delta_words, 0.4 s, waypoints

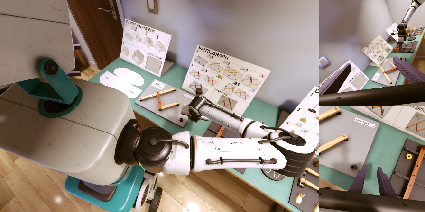R 159 744 424, 11 94 32, 94 1 -33, 32. L -392 442 569, 96 19 19, 12 32 -94, 128. Base. Camera 835, -4 82 56, 100 4 0

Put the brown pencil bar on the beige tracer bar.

R right 120 down 7 near 101 tipnear 18 cw 17 tipleft 9 L right 0 tipaway 0 B500500500
